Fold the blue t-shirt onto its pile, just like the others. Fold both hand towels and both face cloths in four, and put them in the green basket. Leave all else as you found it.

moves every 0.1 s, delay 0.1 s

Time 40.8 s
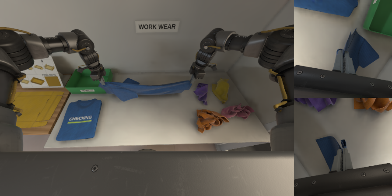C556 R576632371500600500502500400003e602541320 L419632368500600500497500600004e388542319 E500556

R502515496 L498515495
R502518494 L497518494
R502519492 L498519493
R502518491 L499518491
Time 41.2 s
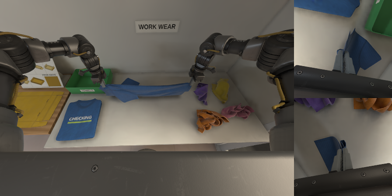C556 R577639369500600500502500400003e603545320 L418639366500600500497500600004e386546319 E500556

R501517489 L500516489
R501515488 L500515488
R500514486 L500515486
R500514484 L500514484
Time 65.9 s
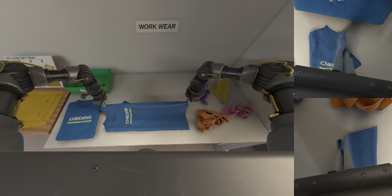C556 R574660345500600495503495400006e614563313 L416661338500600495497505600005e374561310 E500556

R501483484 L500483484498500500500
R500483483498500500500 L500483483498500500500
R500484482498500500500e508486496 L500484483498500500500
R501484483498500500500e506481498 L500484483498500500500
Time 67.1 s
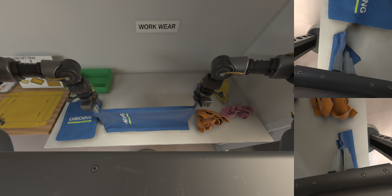C556 R575641323500599489503489401006e623545306 L417641317500599489498511599005e366546304 E500556

R501486481e506489494 L500486481498500500500e497488495
R501489484498500500500 L500489484498500500500e498494496
R501492489 L500492489e498495497
R500495494 L500496494e498498498
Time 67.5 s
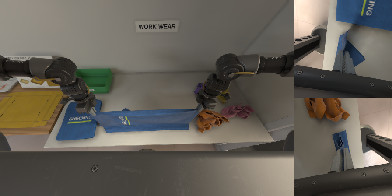C556 R575636316500599487503487401006e625541304 L417636310500599487497513599005e364542303 E500556

hold
hold
hold
L500499500
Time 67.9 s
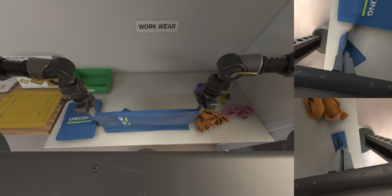C556 R575635316500599486503486401006e626541304 L417636310500599486498514599005e364542302 E500556

hold
hold
hold
R500504501 L500504501
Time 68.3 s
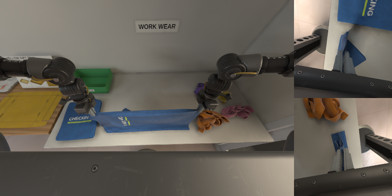C556 R575635316500599486503486401006e626541304 L417636310500599487498513599005e364542302 E500556

R500508503 L500508502
R500512505501500500500 L500512504501500500500
R499514508502500500500 L501514506
R499515510502500500500 L500514509502500500500
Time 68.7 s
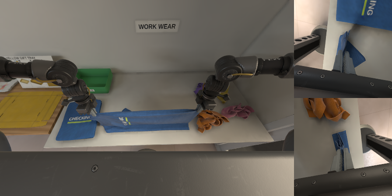C556 R575640318500599488503488401006e625544305 L417640312500599488497513599005e365545303 E500556

R500513512502500500500 L499513510502500500500
R500512513502500500500 L499512513503500500500
R500510514503500500500 L500511515
R500510515503500500500 L500510516503500500500
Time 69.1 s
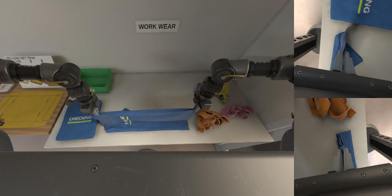C556 R575645323500600491503491400006e623548307 L417645317500600491497509600005e366548305 E500556

R500510515503500500500 L500510515
R499511515 L499511514502500500500
R500512514502500500500 L499512514502500500500
R500512513 L499513513
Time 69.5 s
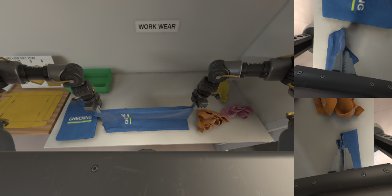C556 R575650329500600494503494400006e621551309 L417650323501600494497506600005e368551306 E500556

R500512513502500500500 L500512513502500501500
R500513513 L500512513
R500513513502500500500 L500513513502500500500
R500513512 L499513512
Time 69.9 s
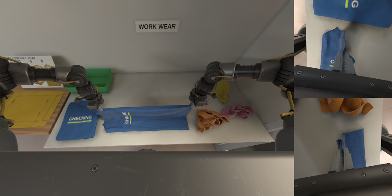C556 R574655335500600496503496400006e618554310 L416656329500600496497504600005e370555308 E500556

R499513512502500500500 L499513512502500500500e507506505
R499513512 L499513512
R500513512502500500500 L500513513502501500500
R501513513 L500513513
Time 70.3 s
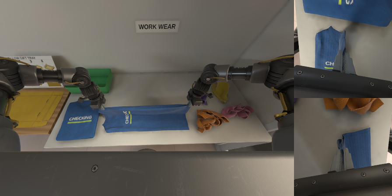C556 R574661340500600498503498400006e616558312 L416661334500600498498502600005e373558310 E500556

R500513513502500500500 L500513513502500500500
R499513512e492505505 L500513512
R500513512 L499513512
R500512513501500500500 L499513512501500500500
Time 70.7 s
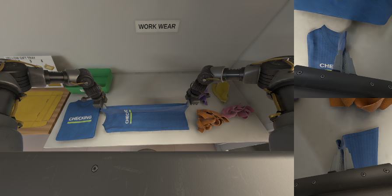C556 R574666345500600499503499400006e612560314 L416667339500600499497501600005e375561312 E500556

R500512513 L500512513
R500513512 L500513512
R500514512 L500513512
R500514512 L500513512
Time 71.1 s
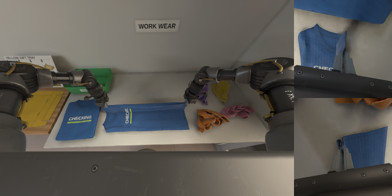C556 R574672351500600499503499400006e608564316 L416672345500600500498500600005e379565313 E500556

R499513512 L499513512e512506506
R500512513 L499514512
R499513513 L499513513
R500514512 L500513512
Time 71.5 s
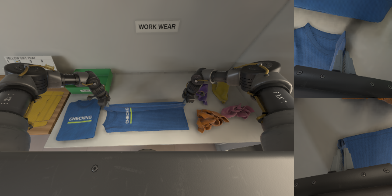C556 R574678356500600499503499400006e602569318 L416679350500600500498500600005e384569316 E500556

R500513512 L500513512
R500513512 L499513512
R500513513 L500513513
R500513512 L500513513
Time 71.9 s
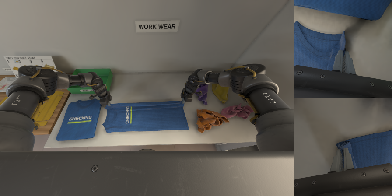C556 R574684361500600499503499400006e596574320 L416684355500600500498500600005e389574317 E500556

R500512513 L500512513
R499513513 L499513512
R499513513 L499513513
R500513513 L500513513
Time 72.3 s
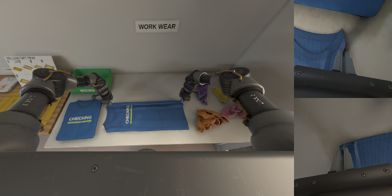C556 R574689367500600499503499400006e588580321 L416690360500600500497500600005e396579319 E500556

R500513513 L500512513
R500510511 L499510510
R500507507 L500507507
R500503504 L500503504
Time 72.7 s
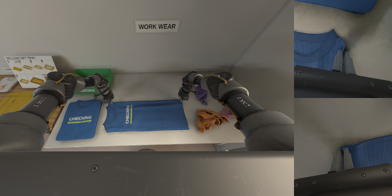C556 R574694371500600499503499400006e578586321 L416694365500600500497500600005e403583319 E500556

R500501501501500499500
hold
hold
hold
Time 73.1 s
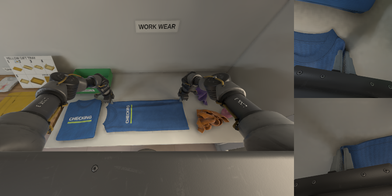C556 R574694371500600500503500400006e578586321 L416694365500600500497500600005e404584320 E500556

hold
R500500500500500500505 L500500500500500500510
L500500500500500500503
R500500500500500500508 L500500500500500500509
hold
R500499501500500500507 L500499501500500500507
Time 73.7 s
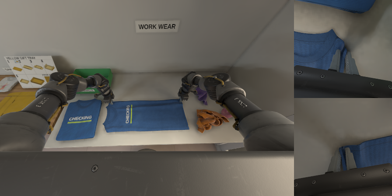C556 R574694371500600500503500400014e578586321 L416694365500600500497500600008e404584320 E500556

hold
R500498501500500500507 L500498501500500500507
hold
R500497501500500500503 L500497501500500500504
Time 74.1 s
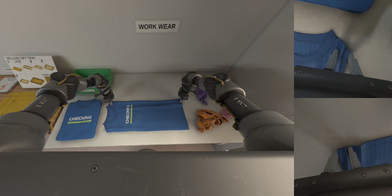C556 R574693372500600500503500400028e577586321 L416694366500600500497500600028e404583320 E500556

R500495501 L499495501
R501492501500500500503 L498492501
R502489501 L498489501
R502486501 L498486501500500500505
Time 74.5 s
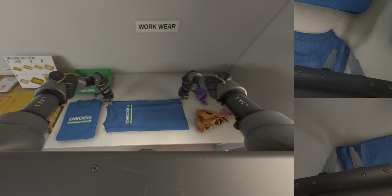C556 R574691372500600500503500400034e579584322 L415691366500600500497500600032e402581320 E500556

R502484501 L499484501
R501482499500500500506 L500482500500500500504
R498478499 L501479498
R496476497500501500505 L503476497500500500504
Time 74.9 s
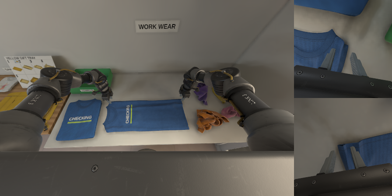C556 R574684372500600500503500400040e585577323 L415684366500600500497500600041e398575320 E500556

R494473496 L505472496e489477503
R494477496 L505477497
L503488498
R499498499
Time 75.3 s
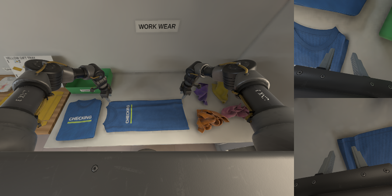C556 R572674371500600500502500400045e590570323 L416674365500600500497500600045e394568321 E500556

hold
hold
B500500505
B500500519
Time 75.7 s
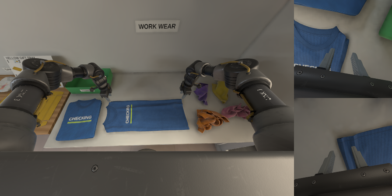C556 R572674371500600500502500400045e590570323 L417674365500600500497500600045e394568320 E500556

R499499500500499500500 L499500499 B500500537
L497501499 B500500549
R496499501 L496501499 B500500548
B500500535
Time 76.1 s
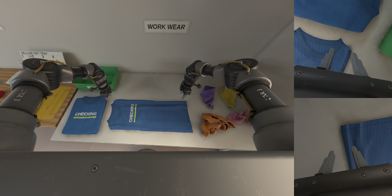C556 R572674371500600500503500400045e588570325 L416674365500600500497500600045e392568319 E500556

B500500516
R506501498 L505498501
R506501499e502495499
hold
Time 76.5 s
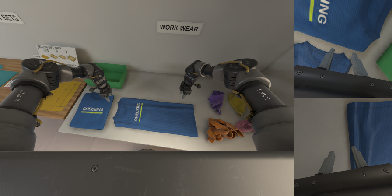C556 R572674371500600500503500400045e590569323 L417674365500600500497500600045e394568321 E500556

hold
hold
hold
hold
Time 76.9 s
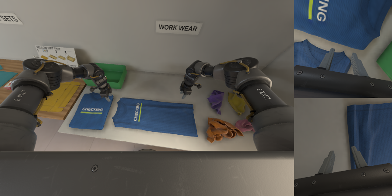C556 R573674371500600500503500400045e591569323 L417675365500600500497500600045e395568321 E500556

hold
hold
hold
R496499500500497500500 L505499496500504500500
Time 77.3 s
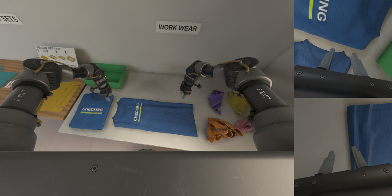C556 R572674371500600500503500400045e590569324 L416674365500600500497500600045e394568321 E500556

R492499500500494500503 L513497491500508500503
R488498499500491500500 L523495486500512500500
R485498499500488500500 L529494483500515500505
R484498499500487500500 L531495481500517500500
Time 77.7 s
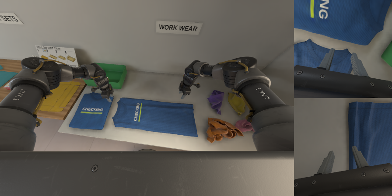C556 R568674371500600500513500401048e587568324 L423673361500600500510500599050e395566321 E500556

R483499499500487500504 L530496481500518500500
R482499499500487500500 L531496480500518500500
R482499499500487500500 L532497480500518500504
R482499499500487500500 L531498480499517500500e514495505
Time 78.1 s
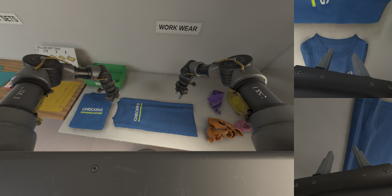C556 R561673371500600500532500405052e583567326 L436671353500600501536500593054e399564323 E500556

R482499499500487500504 L530498480499517500500e518495507
R482499499500487500500 L531498480500518499500
R481500498500487500500 L531499481500518499504
R481499498500487500500 L530499481500517500500
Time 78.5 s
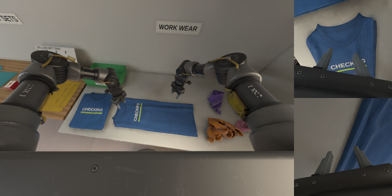C556 R554673370500600500549500413056e578566327 L449670344500600500559500581058e406563326 E500556

R481500498500486500504 L531500480500517500500
R482500499500487500500 L530500479500517500500
R480500498500487500500e487503501 L530500479500517500500
R480500498500486500500e488505500 L531500480500517500500
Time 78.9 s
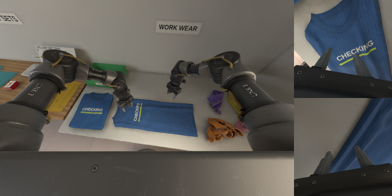C556 R546673370500600500565500424060e572566328 L462670336500600500577500564058e415563328 E500556

R480502498500486500500 L530502480499517500500
R480503498500486500500 L530503479500516500500
R479503498500486500500 L531505479500516500500
R479504497500486500500 L531506479500516500500e532505500
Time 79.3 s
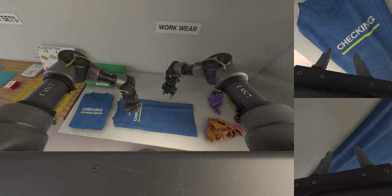C556 R537674369500600500579500439060e565568328 L475672327500600500590500544058e427566329 E500556

R478505497500485500500 L530507479500516500500e533505499
R479507497500485500500e484510498 L530507479500516500500e533505497
R479507497500486500500 L530509479500516500500
R478508496500486500500 L530510479500516500500
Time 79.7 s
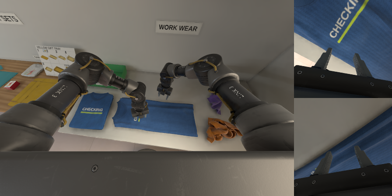C556 R528676368500600500590500457060e558571328 L487674319500600500598500521058e442568328 E500556

R478508497500486500500 L530510479500516500500e529515492
R477509496500486501500e480512495 L530511478500516499500e526521491
R478508496500486500500e481512495 L529511479500515499500e523522488
R482507497500489500500e483510495 L523510483500513500500e518522489
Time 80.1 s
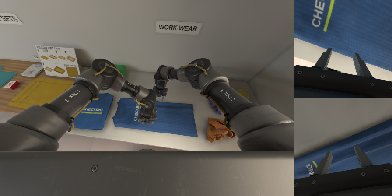C556 R519680366500600500597500476060e549575326 L500679310500600500600500498058e453576324 E500556

R486506498500492500500e486507496 L518507487500509500500e512519489
R493503499500496500500 L509504494500505500500e505512494
L503501498
L500500500
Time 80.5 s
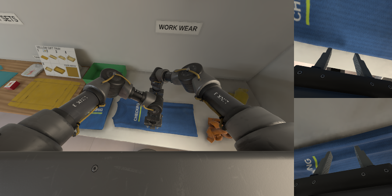C556 R514682366500600500599500486060e545577325 L506682306500600500599500487058e456581321 E500556

hold
hold
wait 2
L499499499
hold
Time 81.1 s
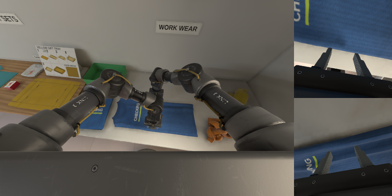C556 R514682366500600500599500486060e545577325 L506682305500600500599500487058e456581321 E500556

hold
hold
R500504500 L500504501
R500508501 L500509501500500500503
R500513501 L501513502
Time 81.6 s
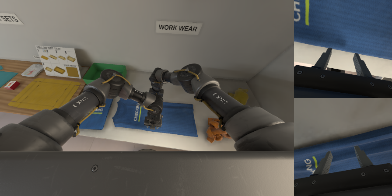C556 R514683366500600500599500486060e544578324 L506683306500600500599500487058e456582321 E500556

R500516502e490519492 L501515503e499513494
R500517501e488521490 L500516503e498514494
R500515501e487517489 L500515502e499513494
R500511501e487513491 L500511502
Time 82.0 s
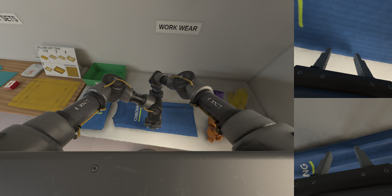C556 R514690366500600499599500486060e538585320 L506690307500600500599500487061e456587319 E500556

R500510500e489512491 L500510500
R500509500e490510492 L500508501
R500508500e490510491 L500508500e498509496
R500507500e490511491 L500507500e496512495
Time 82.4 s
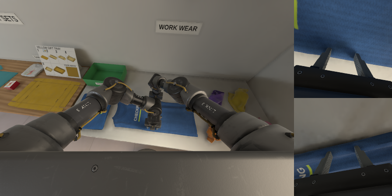C556 R514694366500600500599500486060e534590317 L506693307500600500599500487061e456590317 E500556

R500506500e492509492 L500506499e496511496
R500505500 L500505500
R499504500 L500504500
Re501501500 L500503500
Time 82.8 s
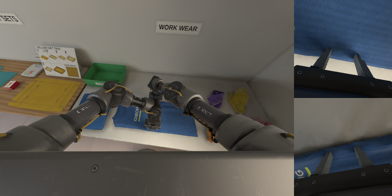C556 R514695367500600500599500486060e531593314 L506696307500600500599500487061e455594316 E500556

R500503499
hold
hold
hold
R501503499500500500497 L500502500500500500496
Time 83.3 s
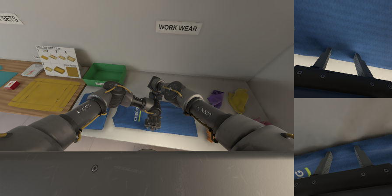C556 R514695367500600500599500486060e532593315 L506695307500600500599500487061e455594316 E500556

hold
R500503499500500500496
hold
R500503499499500500496 L500502500500500500495
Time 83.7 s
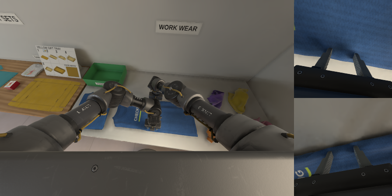C556 R514695367500600501599500486056e532592316 L506695307500600500599500487057e455594316 E500556

hold
hold
R501503499500500500494 L500502500499500500494
hold
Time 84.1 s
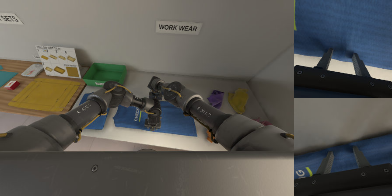C556 R514695367500600500599500486047e532593315 L506695307500600500599500487047e455594316 E500556

hold
hold
R501503499499500500495 L500502500500500500495
hold
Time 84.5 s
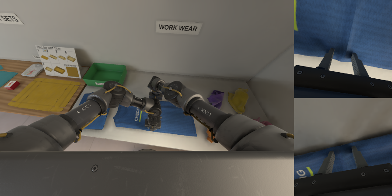C556 R514695367500600500599500486042e532593315 L506695307500600500599500487042e455594316 E500556

hold
R501503499500500500495 L500502500500500500495
hold
hold
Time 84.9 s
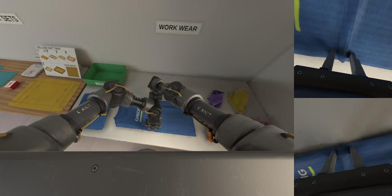C556 R514695367500600500599500487037e532593315 L506695307500600500599500487037e455594316 E500556

R501503499500500500496 L500502500499500500496
hold
hold
R500503499499500500495 L500502500500500500495
